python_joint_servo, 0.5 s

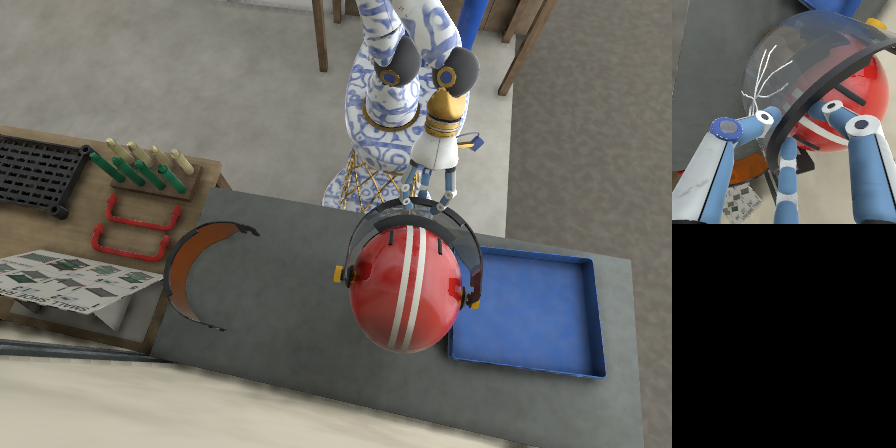R joints -78 -24 -41 135 -47 48 64, 403 100 307, 49 -1 -87, 87 0 49, 35, tips 0 -12 148, 25 21 150, -25 21 150. Torso joints 514. Base. Camera 755 22 1012, -35 -11 -93, -20 98 -4
arm.servo_j([-1.356, -0.419, -0.718, 2.356, -0.817, 0.830, 1.115])
arm.gripper.move(0.035)
arm.move_thumb(0.000, -0.012, 0.148)
arm.move_index(0.025, 0.021, 0.150)
arm.move_middle(-0.025, 0.021, 0.150)
torso.move(0.514)
base.move(0.000, 0.000, 0.000)

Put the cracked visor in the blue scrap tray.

arm.servo_j([-1.312, -0.553, -0.353, 2.283, -0.854, 1.110, 1.262])
arm.gripper.move(0.020)
arm.move_thumb(0.000, 0.004, 0.141)
arm.move_index(0.026, 0.011, 0.149)
arm.move_middle(-0.026, 0.011, 0.149)
